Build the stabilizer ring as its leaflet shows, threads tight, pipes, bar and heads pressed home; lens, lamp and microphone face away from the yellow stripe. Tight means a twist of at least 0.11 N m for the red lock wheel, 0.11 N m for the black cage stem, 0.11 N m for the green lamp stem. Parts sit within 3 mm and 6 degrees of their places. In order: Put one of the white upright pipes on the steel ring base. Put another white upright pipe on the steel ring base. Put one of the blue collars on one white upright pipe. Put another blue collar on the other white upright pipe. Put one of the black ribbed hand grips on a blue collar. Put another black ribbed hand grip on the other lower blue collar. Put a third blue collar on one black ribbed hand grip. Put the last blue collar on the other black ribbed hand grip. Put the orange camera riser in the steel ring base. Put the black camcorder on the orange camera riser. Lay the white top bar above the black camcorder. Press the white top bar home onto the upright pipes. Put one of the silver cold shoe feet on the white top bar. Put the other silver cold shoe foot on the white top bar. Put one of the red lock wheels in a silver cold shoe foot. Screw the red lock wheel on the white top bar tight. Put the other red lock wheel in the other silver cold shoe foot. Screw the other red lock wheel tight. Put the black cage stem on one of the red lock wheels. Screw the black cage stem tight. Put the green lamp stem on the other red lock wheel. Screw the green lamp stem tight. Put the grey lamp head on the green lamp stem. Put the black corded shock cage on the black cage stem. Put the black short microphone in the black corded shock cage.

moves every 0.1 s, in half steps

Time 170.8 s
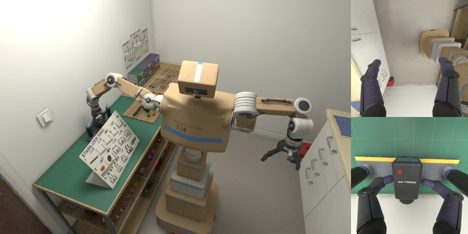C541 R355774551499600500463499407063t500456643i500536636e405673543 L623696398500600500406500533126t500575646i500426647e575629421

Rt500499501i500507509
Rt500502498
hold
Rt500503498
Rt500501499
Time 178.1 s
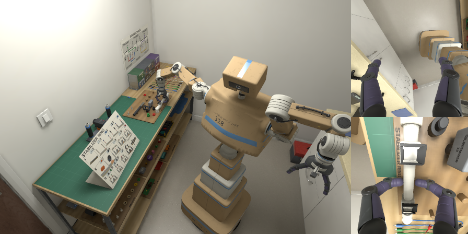C541 R473783634500600500406500534022t500480630i500519631e510684602 L642696374500600500427500568126t500575646i500426647e608629415

Rt500503500i500495500
Rt500499499i500499499
Rt500505497i500491495
Rt500511493i500482489
Rt500515491i500477485
Ri500479486
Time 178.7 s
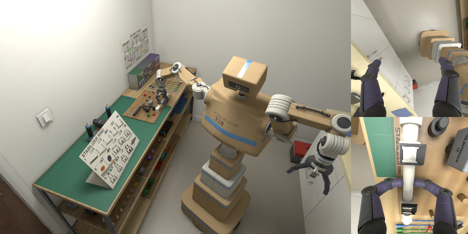C541 R473783634500600500406500534015t500482629i500513629e510684602 L642696374500600500427500568126t500575646i500426647e608629415

Rt500516492i500478486
hold
hold
R502478499500498500500
R498460499500488500500
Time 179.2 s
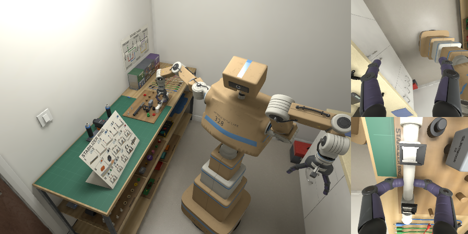C541 R473782634500600500406500534014t500483630i500514630e510684602 L642696374500600500427500568126t500575646i500426647e608629415

R488442493500458500500
R476432486500428500500
R468428479498408501500
R465430478498402501500
R465434478500402500500
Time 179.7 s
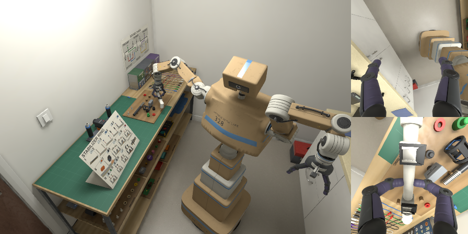C541 R466766630500600500404500472014t500483630i500514630e507671598 L642696374500600500427500568126t500575646i500426647e608629415

R465434478501400502500
R466434480498400501500
R466432480498400501500
R464430480500398500500
R466432480501400502500
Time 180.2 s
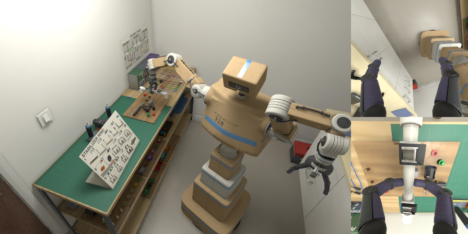C541 R455748624500600500471500404014t500483630i500514630e501659589 L642696374500600500427500568126t500575646i500426647e608629415

R466432480501400502500
R468434481498402501500
R471440485498412501500
R476450486501426502500
R483462490501446502500
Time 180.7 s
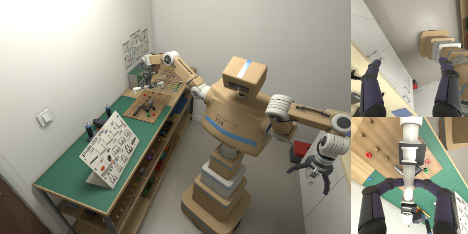C541 R446734620500600500546500411014t500483630i500514630e496652580 L642696374500600500427500568126t500575646i500426647e608629415

R492474494500466500500
R497486497
R502492499
R504496499499500502500
hold
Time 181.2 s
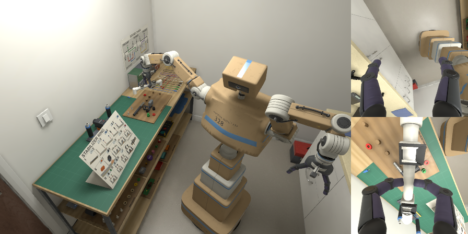C541 R445732619500600500555500417014t500483630i500514630e495651579 L642696374500600500427500568126t500575646i500426647e608629415

hold
hold
B498496506
B496488518
B494479531
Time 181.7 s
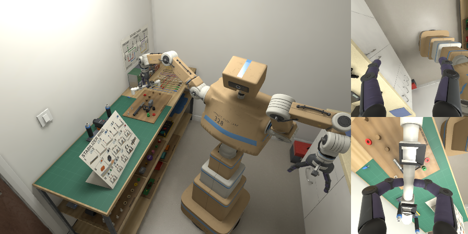C541 R440732616499600500558500418014t500483630i500514630e492651579 L645696378500600500425500566126t500575646i500426647e608629418

B491471542
B489464552
B488458562
B487452570
B486449575
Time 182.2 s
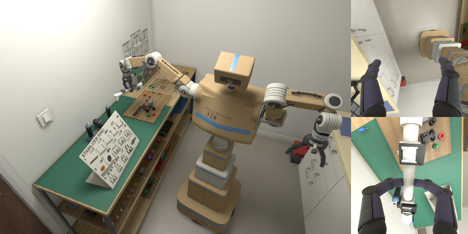C541 R405732599500600500573500432014t500483630i500514630e466652573 L655696409500600500413500549126t500575646i500426647e612629438

B486448577
B486447577
B486449575
R502494501 B486453569
B488458562
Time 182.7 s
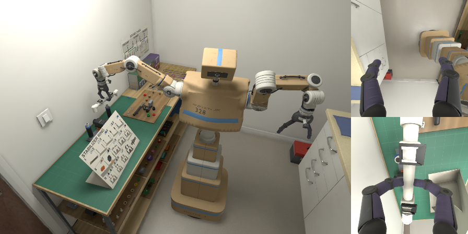C541 R368732567500600500589500454014t500483630i500514630e434651558 L660696449500600500403500524126t500575646i500426647e610629465

B489463553
B492472541
B494480530
Rt500515490 B496489517
hold
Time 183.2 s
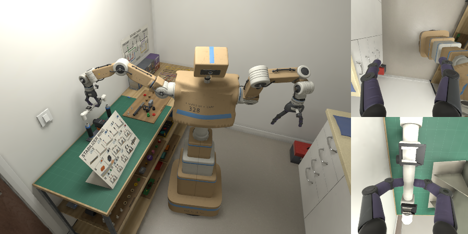C541 R355732550500600500593500464014t500483630i500514630e420651547 L658696466500600500401500513126t500575646i500426647e607629479

hold
hold
hold
hold
hold
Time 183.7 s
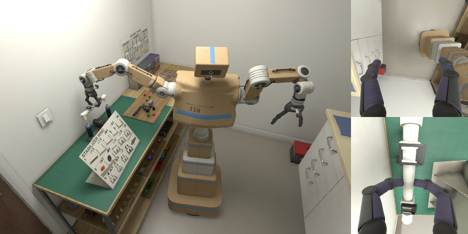C541 R355732550500600499593500464014t500483630i500514630e419651547 L658696466500600500401500513126t500575646i500426647e606629479

hold
hold
R504516507502500508500
R503536512505500513500
R505542511505502511500
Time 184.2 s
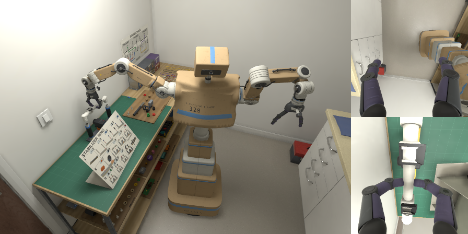C541 R356737552494600502593506464014t500483630i500514630e420651549 L658696466500600500401500513126t500575646i500426647e606629479

R504532507
R503518503501500502500
hold
hold
hold
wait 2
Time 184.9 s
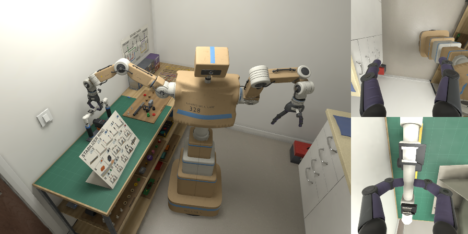C541 R356741552493600502593507464014t500483630i500514630e420652550 L658696466500600500401500513126t500575646i500426647e607629479

R503506503
R502516506
R501520504
R502516501
R502512501
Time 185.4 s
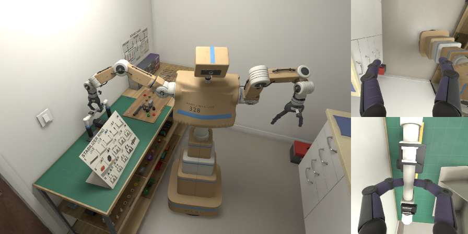C541 R355746552493600502593507464014t500483630i500514630e419654550 L658696466500600500401500513126t500575646i500426647e606629479

R504514501
R503516503
R503514503
hold
hold
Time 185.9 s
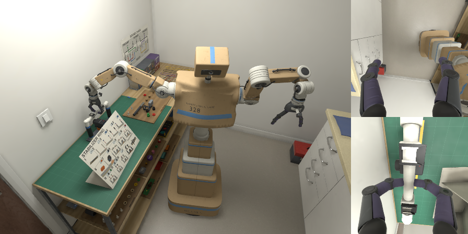C541 R356750552493600502593507464014t500483629i500514630e418656550 L658696466500600500401500513126t500575646i500426647e606629479

R503496503
hold
R503498503t500512493i500483491
Rt500504498i500493498
Rt500499500i500501500
Rt500497500i500502500
Rt500497500i500503500
hold
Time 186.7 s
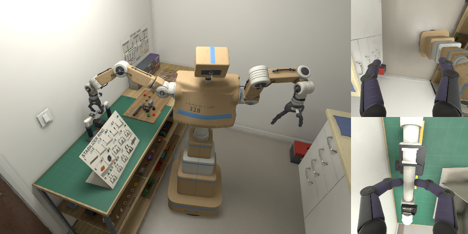C541 R356750553493600502593507464021t500479630i500517630e417656550 L658696466500600500401500513126t500575646i500426647e606629479

hold
Rt500501500
R502494501t500501500i500501500
R502490501i500502500
R502486501
R502488501
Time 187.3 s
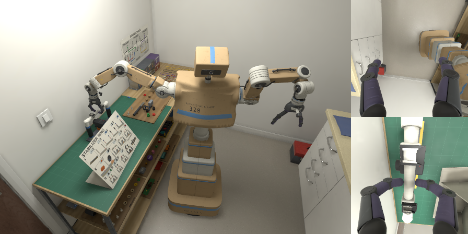C541 R356748553493600502593507464023t500480630i500519630e418656550 L658696466500600500401500513126t500575646i500426647e606629479

R502492501
hold
Rt500505500i500495500
hold
Rt500505500
Rt500499500i500499500
Rt500506496i500489494
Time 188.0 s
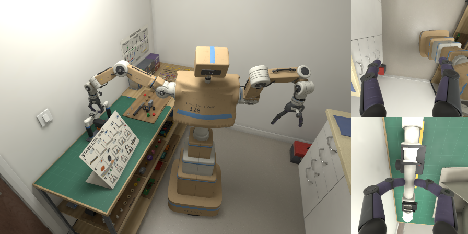C541 R356748553493600502593507464016t500483630i500516631e418655550 L658696466500600500401500513126t500575646i500426647e606629479

Rt500513491i500478485
Rt500518488i500472479
R502502501
R502508501t500519488i500471479
R502514501
R502520501
R502526501i500471480
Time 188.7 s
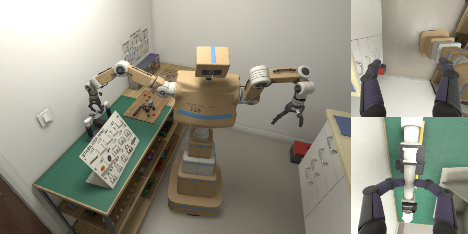C541 R356749553492600502593508464015t500484629i500515629e418656550 L659696466500600500401500513126t500575646i500426647e606629479

R502530501
hold
L497496503
R502514501
R502504501
R503496503
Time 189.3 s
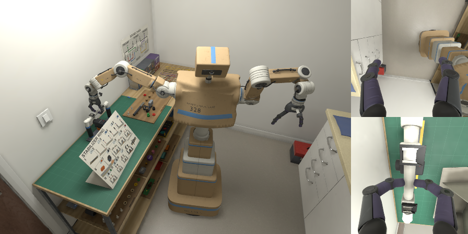C541 R356749552493600502593508464015t500484629i500515629e417656550 L659696466500600500401500513126t500575646i500426647e606629479

R503490503
R503490503
hold
Rt500519487i500471478
hold
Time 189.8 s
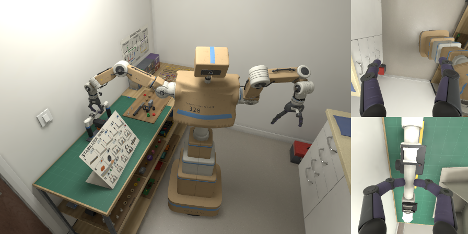C541 R356749552493600502593507464014t500484630i500515631e418656550 L658696466500600500401500513126t500575646i500426647e606629479

R502492501
hold
Rt500515490i500476484
Rt500505497i500491496
Rt500499500i500501500
Rt500496500i500503500
Rt500494500i500505500
Rt500489501i500510499
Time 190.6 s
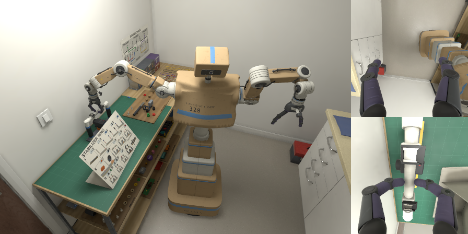C541 R356748553493600502593507464020t500481630i500518631e418655550 L659696466500600500401500513126t500575646i500426647e606629479

Rt500493500i500508499
hold
Rt500500499i500502500
hold
R503494503
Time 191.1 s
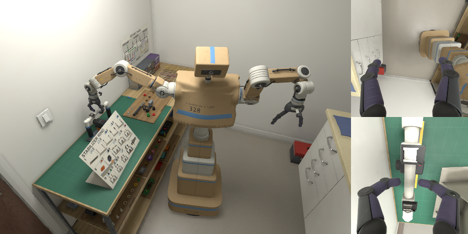C541 R356748552493600502593507464035t500474630i500525631e418655550 L658696466500600500401500513126t500575646i500426647e606629479

R505482503
R509464504500494500500t500505500i500495500
R530442513500474500500t500506498i500492497
R554432525499452498500t500504500i500496500
R577444536499432496500t500505498i500491496
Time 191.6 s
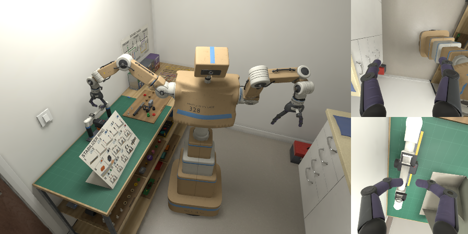C541 R361738555493600501598507481024t500479629i500520629e424646552 L658696466500600500401500513126t500575646i500426647e606629479

R589468541501422496500t500500501i500501501
R582482538501424496500t500503499i500492497
R568488530499436496500t500498501i500504502
R549490522499454496500t500498501i500503502
R533492514501472496500
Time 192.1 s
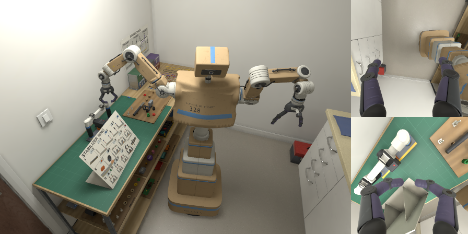C541 R380733563496600498591505540023t500480630i500519630e436634556 L658696466500600500401500513126t500575646i500426647e606629479

R517494508
R507498504500496500500
hold
hold
R502496501 B500499499
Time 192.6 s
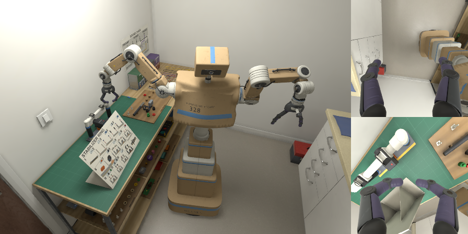C541 R381733564496600498590504544025t500479630i500520631e436633555 L658696466500600500401500513126t500575646i500426647e606629479

B503495489
B509486472
B515478455
B517473446
B517472444
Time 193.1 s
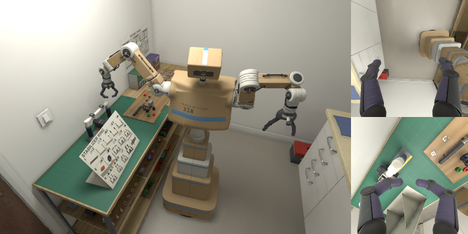C541 R376733582496600499595504531025t500479630i500520631e431633565 L638696448500600500403500526126t500575646i500426647e591629470

B515476452
B511484466
hold
hold
hold
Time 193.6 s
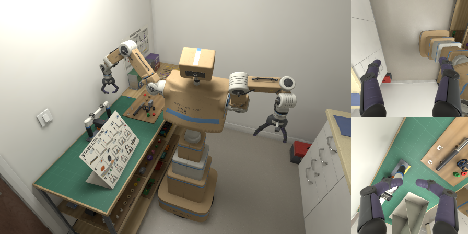C541 R374733593496600499597504524025t500479630i500520631e427632573 L625696439500600500406500533126t500575646i500426647e577629463

hold
hold
hold
hold
hold
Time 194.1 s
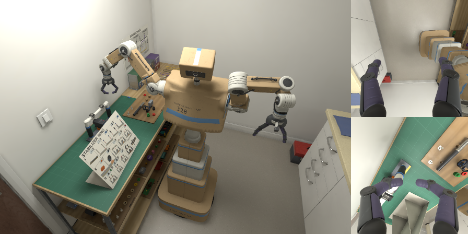C541 R374733593496600499597504524025t500479630i500520631e427633573 L625696439500600500406500534126t500575646i500426647e577629463

R513510503500492500500
R524530504500482500500
R539560508499466498500 L501498502
R555582513501454498500
R566596514501446498500
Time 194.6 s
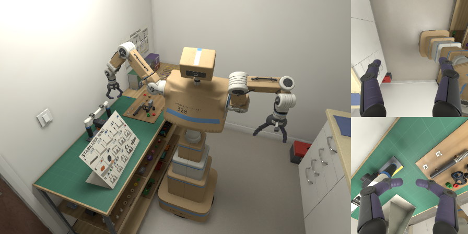C541 R383747595498600499587502548025t500479630i500520631e424636575 L625696439500600500406500534126t500575646i500426647e577629463

R567596511502444499500
R569598511502442499500
R565596512502444499500
R557584512502452499500
R548572510502460499500
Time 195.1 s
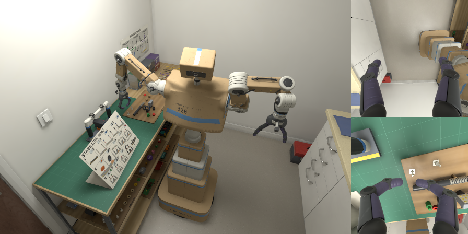C541 R398772597500600499556501583025t500479630i500520631e415648579 L625696439500600500406500534126t500575646i500426647e577629463

R528548505502476499500
R515532500
R504514501
hold
hold
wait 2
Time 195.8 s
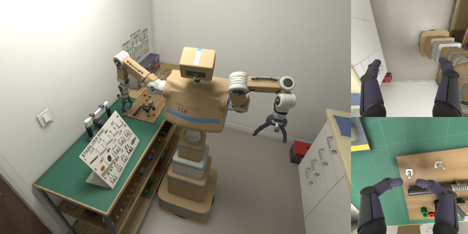C541 R401778598500600500549500587025t500479630i500520631e412655581 L625696439500600500406500533126t500575646i500426647e577629463

R503512503
R503528503
R503540503
R501538502
R502530501
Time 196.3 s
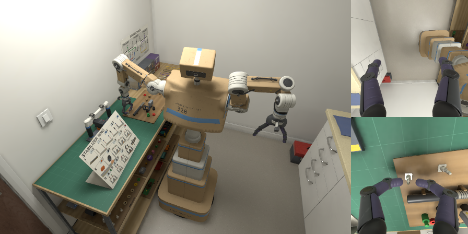C541 R401786598500600500549500587025t500479630i500520631e409662582 L625696439500600500406500534126t500575646i500426647e577629463

R502518501
R504508501
hold
hold
Rt500506500i500495500
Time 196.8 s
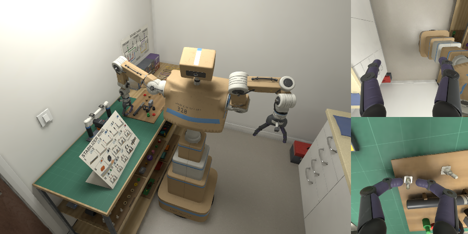C541 R401789598500600500549500587025t500479630i500520631e408665582 L625696439500600500406500533126t500575646i500426647e577629463

hold
Ri500495500
Rt500503500i500495500
Rt500502500i500495500
Rt500502500i500495500
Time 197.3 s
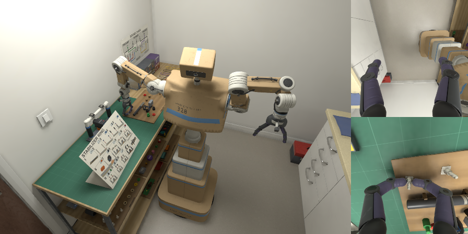C541 R401789598500600500549500587010t500486630i500513631e408665582 L625696439500600500406500534126t500575646i500426647e577629463

Rt500503500i500495500
Rt500501500i500499500
Rt500501498i500496497
Rt500503497i500493495
Rt500506496i500490493
Ri500491495
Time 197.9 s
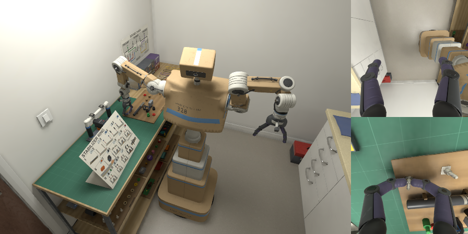C541 R401789598500600500549500587006t500487629i500510630e408665582 L625696439500600500406500534126t500575646i500426647e577629463

Rt500506497i500490495
Rt500506497
hold
R502494501t500507496i500489494
R502480501
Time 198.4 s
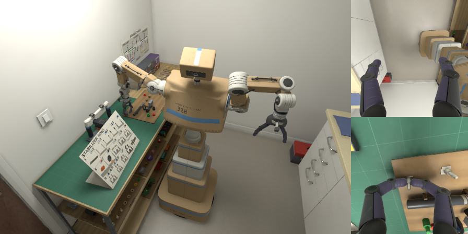C541 R401789598500600500549500587006t500487629i500510630e408664582 L625696439500600500406500534126t500575646i500426647e577629463

R502458501
R502424501
R502394499500502500500
R496380491498514501500
R486380477498532501500t500508496i500487493
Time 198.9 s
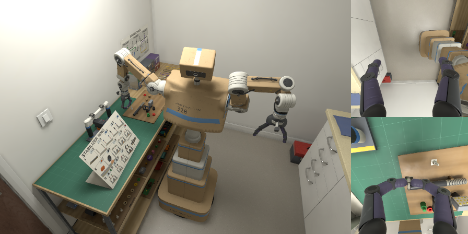C541 R401768598499600500552500585006t500487629i500510630e416646578 L625696439500600500406500533126t500575646i500426647e577629463

R470394456498562499500
R458416441499586498500
R451434432499598498500
R450444428498600499500
R450448428498604501500
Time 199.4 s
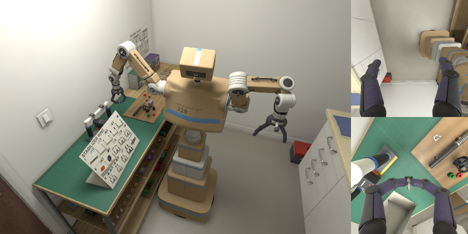C541 R390748582500600500596500530006t500487629i500510630e425632569 L625696439500600500406500534126t500575646i500426647e576629463

R451448430500604500500
R451448430500602500500
R448448429498602501500
R451450430498600501500e494506500
R451450430498602501500e484518519
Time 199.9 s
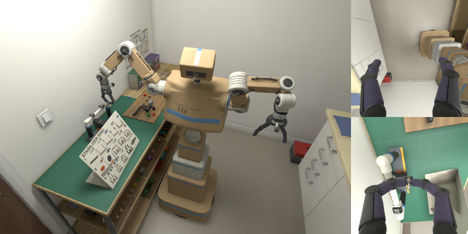C541 R376735564500600501582501442006t500487629i500510630e426631565 L625696439500600500406500533126t500575646i500426647e577629463

R451450430498602501500e469532525
R450448426498604501500e459534502
R453450430500600500500e460526467
R453456430500600500500e461520444
R453486432500598500500
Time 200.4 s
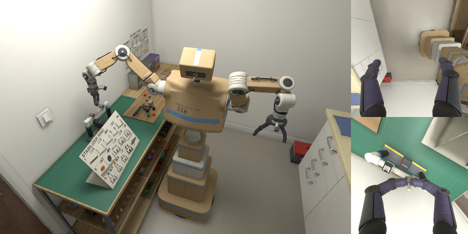C541 R363723545500600500505500400005t500488629i500510630e418637563 L625696439500600500406500534126t500575646i500426647e577629463

R460524440500586500500
R477560467498552501500
R491574490498522501500
R500562500i500486492
R502540501
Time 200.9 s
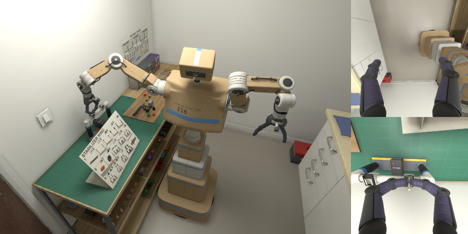C541 R357736536501600500463500407005t500488629i500510630e408648558 L625696440500600500406500533126t500575646i500426647e577629463

R504516501
hold
hold
hold
hold
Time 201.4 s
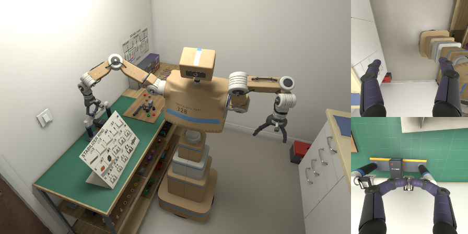C541 R357738536500600500464500407006t500487630i500510631e407649559 L625696439500600500406500533126t500575646i500426647e577629463

R504504501497502505500
R506512500496504507500
R504512501495502505500
R501508504
R497504503
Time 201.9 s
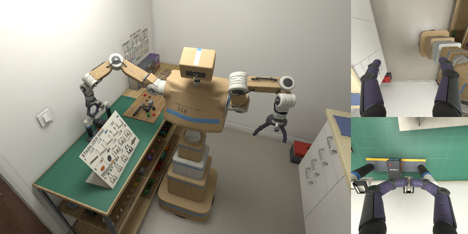C541 R357742536497600497462496407006t500487630i500510631e407651563 L625696439500600500406500533126t500575646i500426647e577629463

R495502503
R493500504
R491498506
R492498508
R493500506
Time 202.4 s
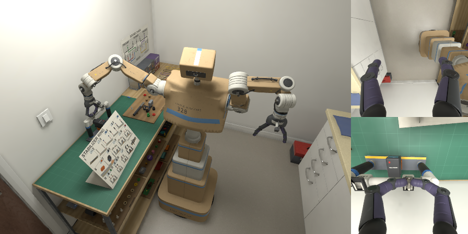C541 R354742537497600497462496407006t500487629i500510631e406652561 L625696439500600500406500533126t500575646i500426647e577629463

hold
hold
hold
R499498504
R495498505
R491498506
